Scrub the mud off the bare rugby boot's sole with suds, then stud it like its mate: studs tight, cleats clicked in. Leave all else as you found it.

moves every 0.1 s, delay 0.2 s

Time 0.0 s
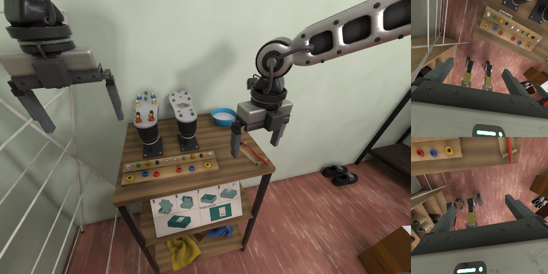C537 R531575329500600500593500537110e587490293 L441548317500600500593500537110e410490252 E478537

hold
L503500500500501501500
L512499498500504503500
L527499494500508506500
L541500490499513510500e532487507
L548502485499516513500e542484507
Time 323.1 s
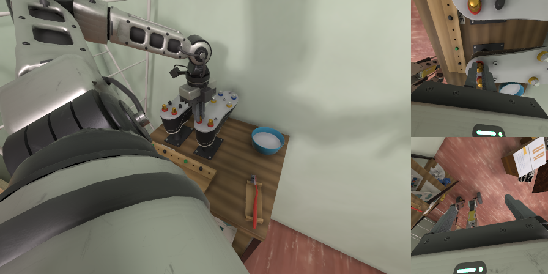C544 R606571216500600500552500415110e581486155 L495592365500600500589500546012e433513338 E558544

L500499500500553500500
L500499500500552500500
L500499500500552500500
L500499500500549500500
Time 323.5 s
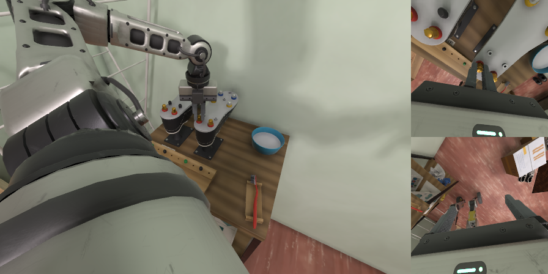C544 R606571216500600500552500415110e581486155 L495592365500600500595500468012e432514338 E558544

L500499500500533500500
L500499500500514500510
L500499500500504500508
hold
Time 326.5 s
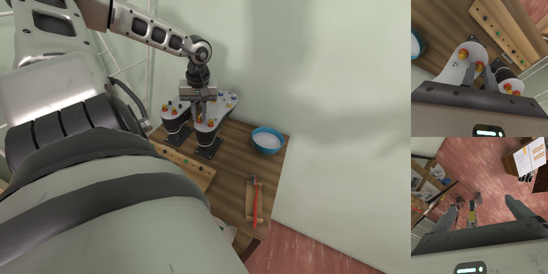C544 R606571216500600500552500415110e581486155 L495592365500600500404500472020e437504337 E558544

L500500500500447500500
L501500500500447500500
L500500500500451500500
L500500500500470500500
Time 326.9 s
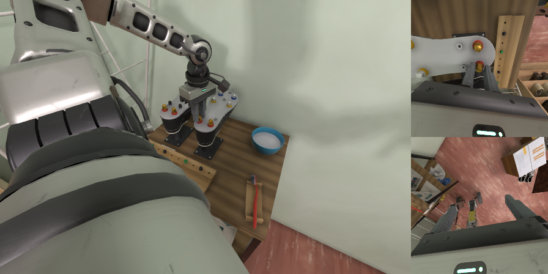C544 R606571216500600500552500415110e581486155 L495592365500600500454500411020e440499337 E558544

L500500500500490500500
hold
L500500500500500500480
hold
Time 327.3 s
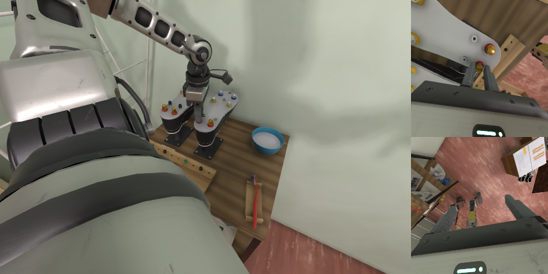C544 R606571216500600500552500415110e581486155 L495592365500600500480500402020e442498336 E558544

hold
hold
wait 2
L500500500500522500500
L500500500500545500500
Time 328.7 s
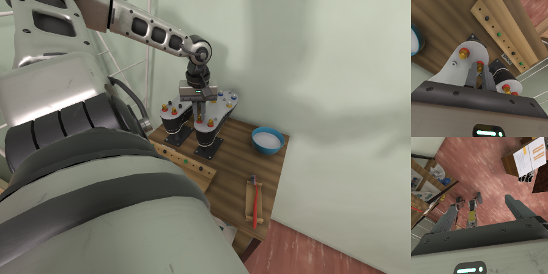C544 R606571216500600500552500415110e581486155 L495592365500600500403500526012e436506338 E558544

L500500500500553500500
L500500500500553500500
L500500500500552500500
L500499500500552500500
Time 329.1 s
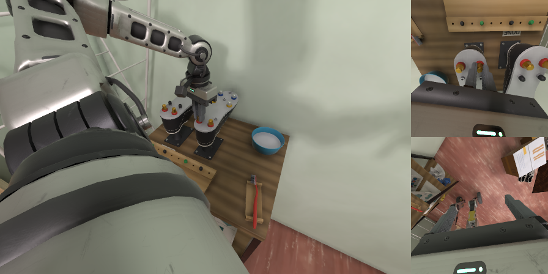C544 R606571216500600500552500415110e581486155 L495592365500600500452500588012e434509338 E558544

L500499500500553500500
L500499500500553500500
L500499500500553500500
L500499500500553500500
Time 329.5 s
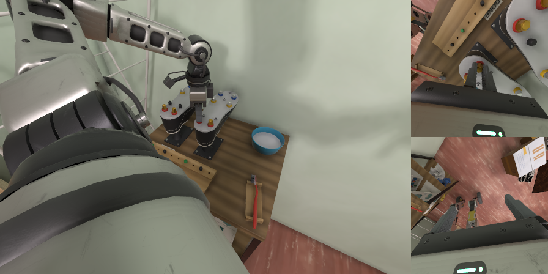C544 R606571216500600500552500415110e581486155 L495592365500600500519500598012e433511338 E558544

L500499500500553500500
L500499500500552500500
L500499500500552500500
L500499500500553500500
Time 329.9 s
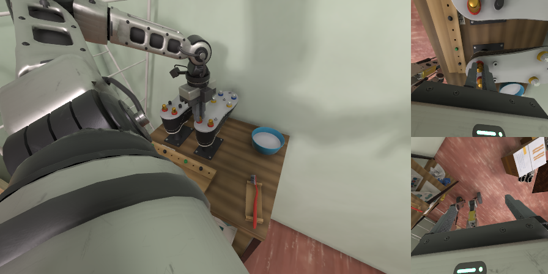C544 R606571216500600500552500415110e581486155 L495592365500600500589500546012e433513338 E558544

L500499500500553500500
L500499500500553500500
L500499500500553500500
L500499500500549500500
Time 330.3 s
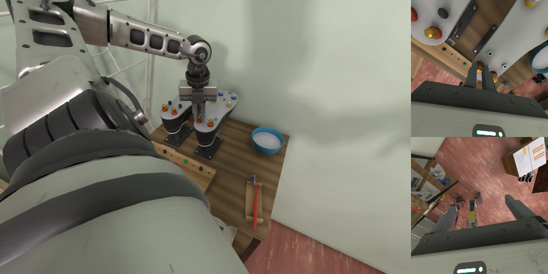C544 R606571216500600500552500415110e581486155 L495592365500600500597500477012e432514338 E558544

L500499500500532500500
L500499500500513500510
L500499500500504500508
hold
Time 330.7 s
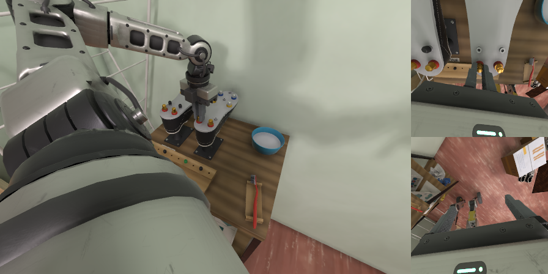C544 R606571216500600500552500415110e581486155 L495592365500600500575500434022e432515338 E558544

hold
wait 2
L500500499500476500500
L500500499500453500500
L500500500500446500500
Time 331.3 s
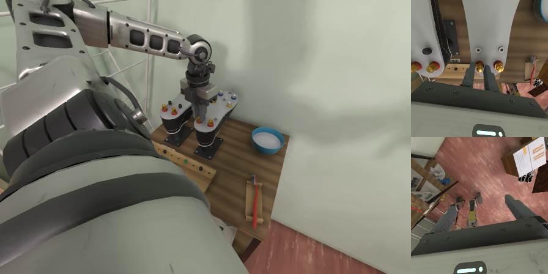C544 R606571216500600500552500415110e581486155 L495591365500600500583500444020e432515338 E558544

L500500500500445500500
L500500500500445500500
L500500500500445500500
L500500500500445500500
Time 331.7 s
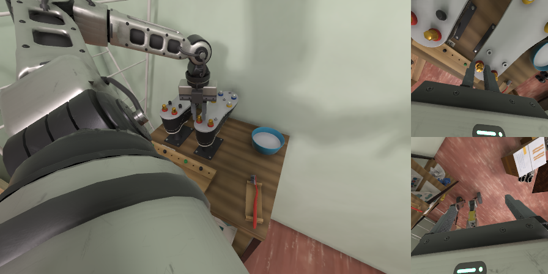C544 R606571216500600500552500415110e581486155 L495591365500600500597500524020e432513338 E558544

L500500500500445500500
L500500500500445500500
L500500500500445500500
L500500500500445500500
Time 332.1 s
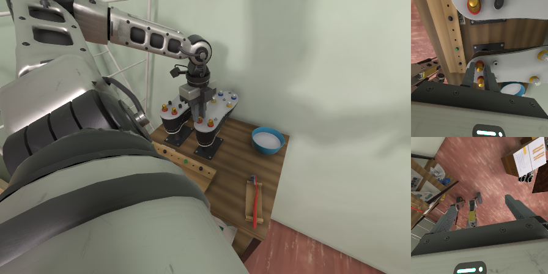C544 R606571216500600500552500415110e581486155 L495592365500600500547500588020e433512338 E558544

L500500500500445500500
L500500500501445500500
L500500501501444500500
L500500500500445500500
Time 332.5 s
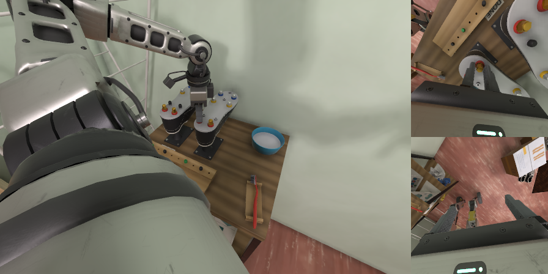C544 R606571216500600500552500415110e581486155 L495592365500600500466500594020e434510338 E558544

L500500500500445500500
L500500500500445500500
L500500500500445500500
L500500500500445500500
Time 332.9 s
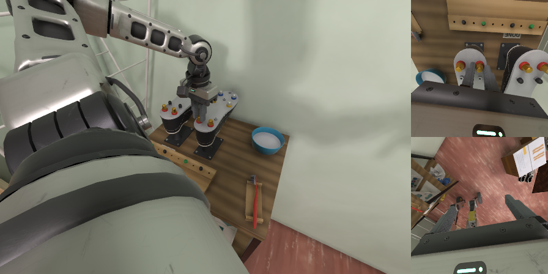C544 R606571216500600500552500415110e581486155 L495592365500600500407500538020e435507338 E558544

L500500500500449500500
L500500500500468500500
L500500500500488500500
hold
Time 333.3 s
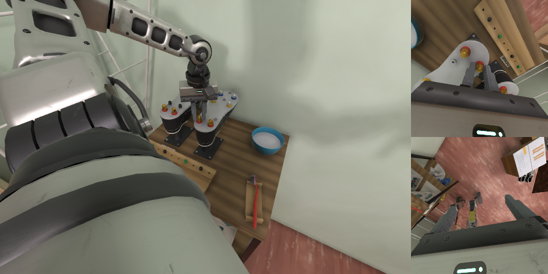C544 R606571216500600500552500415110e581486155 L495592365500600500404500473020e437505337 E558544

L500500500500501500480
hold
hold
hold
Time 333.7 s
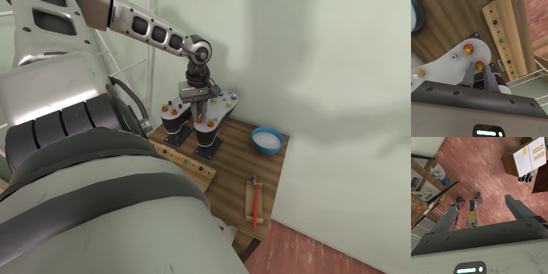C544 R606571216500600500552500415110e581486155 L495592365500600500405500469013e437505337 E558544

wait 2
L500500500500523500500
L500500500500546500500
L500500500500553500500
L500500500500554500500
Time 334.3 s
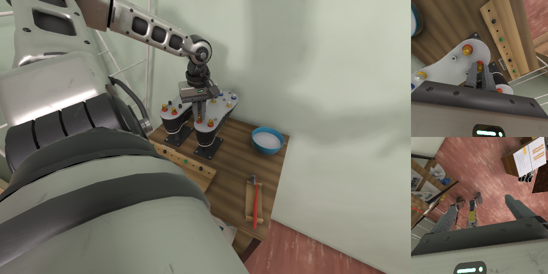C544 R606571216500600500552500415110e581486155 L495592365500600500400500503012e436506338 E558544

L500500500500554500500
L500500500500554500500
L500500500500554500500
L500500500500555500500
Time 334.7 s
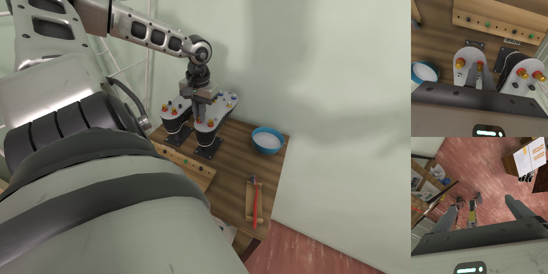C544 R606571216500600500552500415110e581486155 L495592365500600500426500568012e434509338 E558544

L500500500500555500500
L500500500500554500500
L500500500500554500500
L500500500500554500500
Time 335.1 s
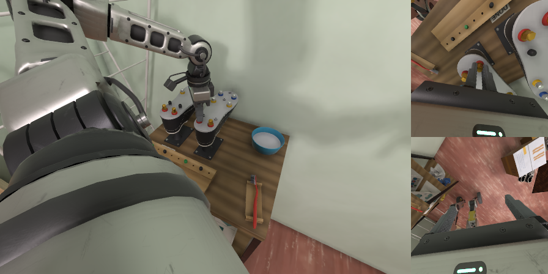C544 R606571216500600500552500415110e581486155 L495592365500600500500500600012e433511338 E558544

L500500500500555500500
L500500500500555500500
L500500500500555500500
L500500500500551500500
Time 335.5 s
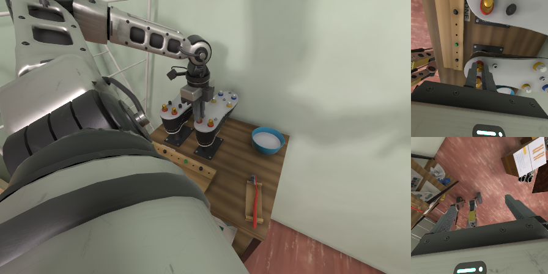C544 R606571216500600500552500415110e581486155 L495592365500600500580500560012e433513338 E558544

L500500500500533500500
hold
hold
hold
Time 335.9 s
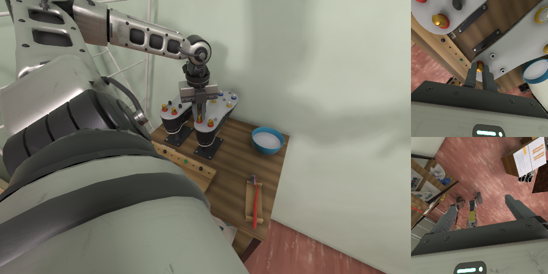C544 R606571216500600500552500415110e581486155 L495592365500600500599500516014e432514338 E558544

L500500500500501500510
L500500500500501500506
hold
hold
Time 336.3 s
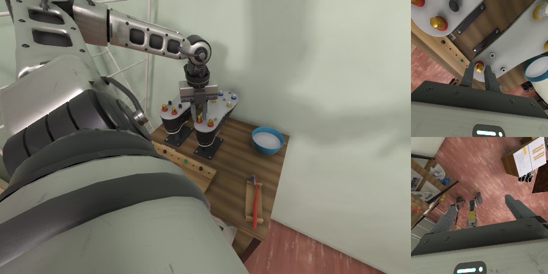C544 R606571216500600500552500415110e581486155 L495592365500600500599500515022e432514338 E558544

L500495500
L500487500
L491484500501500500500
L476488500502501501500
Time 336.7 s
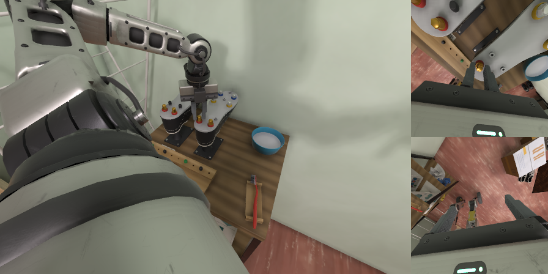C544 R606571216500600500552500415110e581486155 L495588365500600500599499515020e432513337 E558544

L462493501503503501500
L452497501504503500500
L448499501504503500500
L447500501504503501500
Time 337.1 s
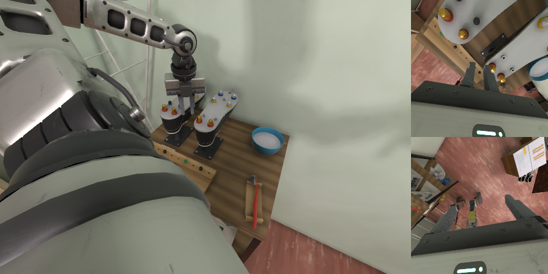C544 R606571216500600500552500415110e581486155 L477585366500600506599499511020e426500327 E558544

L448505502504503501500
L450514501504503501500
L458526501504503501500
L470539501504503501500
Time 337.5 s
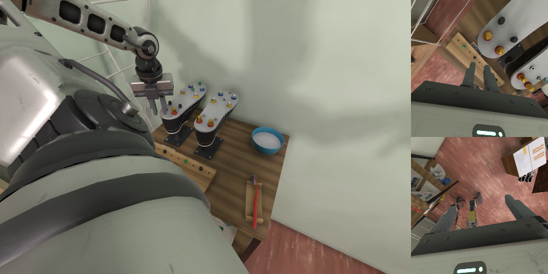C544 R606571216500600500552500415110e581486155 L457588367500599511600499507020e419495314 E558544

L480547502504503501500
L487551502504503501500
L493548501504503500500
L497542500504502500500
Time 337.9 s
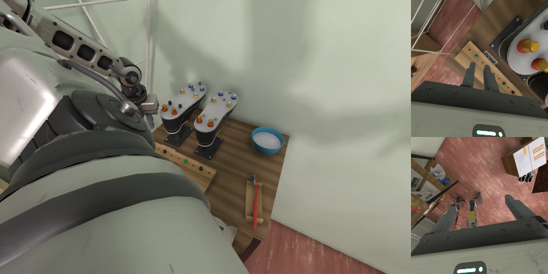C544 R606571216500600500552500415110e581486155 L447608368500599517600500502020e419500319 E558544

L499529500
L500513500501501500500
hold
hold
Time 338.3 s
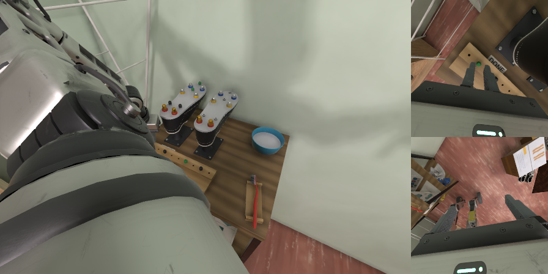C544 R606571216500600500552500415110e581486155 L446621368500598521600500500020e422506326 E558544

hold
hold
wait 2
L500509500
L500517500
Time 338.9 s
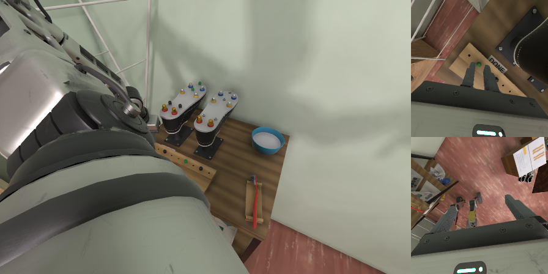C544 R606571216500600500552500415110e581486155 L446621368500598521600500500020e422506326 E558544

L500516500
L500510500
L500505500
L500502500
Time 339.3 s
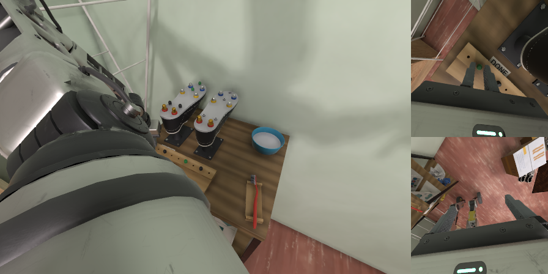C544 R606571215500600500552500415110e581486155 L446627368501598521600500500020e423510329 E558544

hold
L500500500500500500480
hold
hold
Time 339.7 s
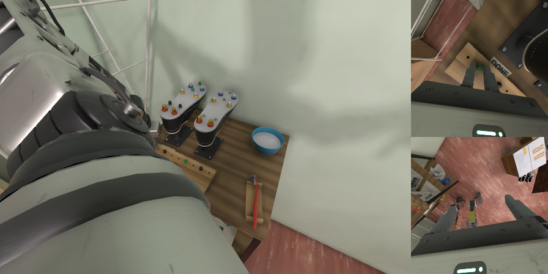C544 R606571216500600500552500415110e581486155 L446627368500598521600500500012e423511329 E558544

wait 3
L500495500
L500487500e495494492
L500474500500502501500
L501462500500503500500
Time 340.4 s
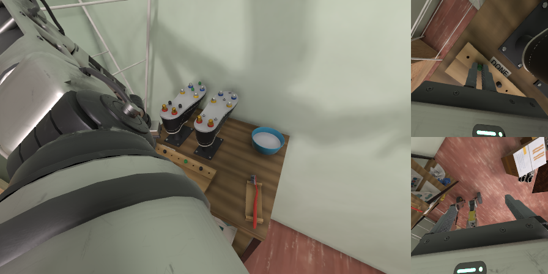C544 R606571216500600500552500415110e581486155 L446626368500598521600500500012e422509328 E558544

L502455501500505500500
L504452502500505500500
L506451503499505500500
L509451505499506500500e492487474
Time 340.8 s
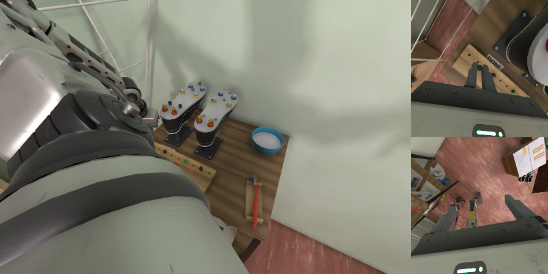C544 R606571216500600500552500415110e581486155 L447606368501598521600500493012e420498318 E558544

L515454508500506500500
L521459513500505500500
L531473519500505500500
L539488523500505500500
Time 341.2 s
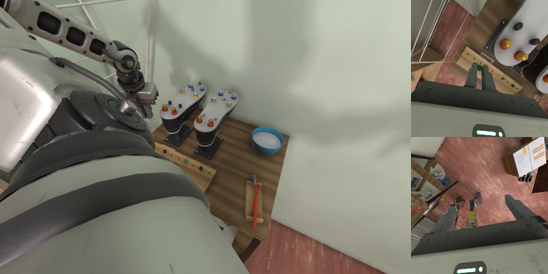C544 R606570216500600500552500415110e581486155 L452587371503598521599500486012e418493310 E558544

L543497526500505500500
L544500526500505500500
L544500526500505499500
L544500526501506499500
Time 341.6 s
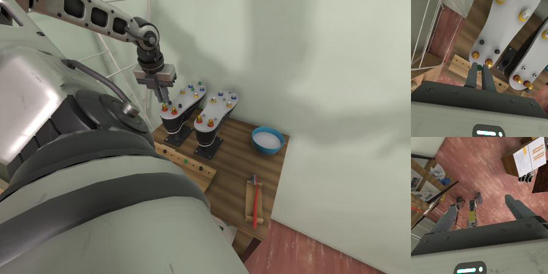C544 R606570216500600500552500415110e581486155 L470582381504598520598500478012e424499324 E558544

L544500526501506500500
L543500525501505500500
L535500521501504500500
L526500516501503499500
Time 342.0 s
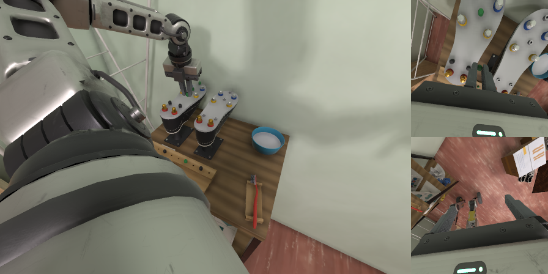C544 R606570216500600500552500415110e581486155 L491582393506598519595500469012e433514339 E558544

L521499514501503499500e518568515
L521500514e530571514
L528501517500502500500
L535499519501504500500
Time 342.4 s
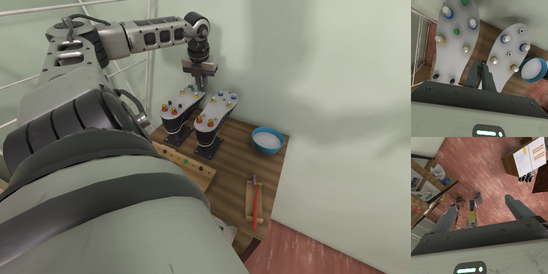C544 R606570216500600500552500415110e581486155 L501582400507598519594500465012e441542345 E558544

L539498521501505500500
L542498524501506500500
L540500523501505500500
L533503519501504500500
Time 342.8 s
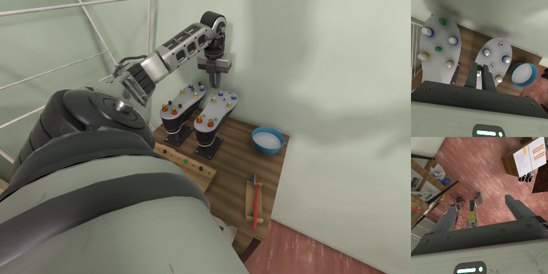C544 R606570216500600500552500415110e581486155 L518582409509598518591500459012e465551350 E558544

L521504513501503500500
hold
L501500502
hold
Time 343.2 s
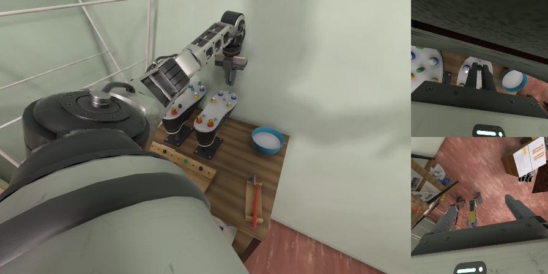C544 R606571216500600500552500415110e581486155 L528584414509598518589500455012e479549350 E558544

hold
hold
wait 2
L500508501
L500516501
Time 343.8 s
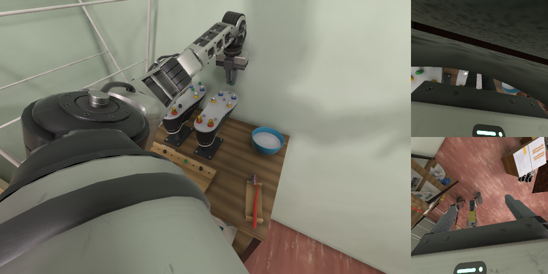C544 R606570216500600500552500415110e581486155 L528583414509598518589500455012e479549350 E558544

L501517501
L500514500
L500510500
L500507500
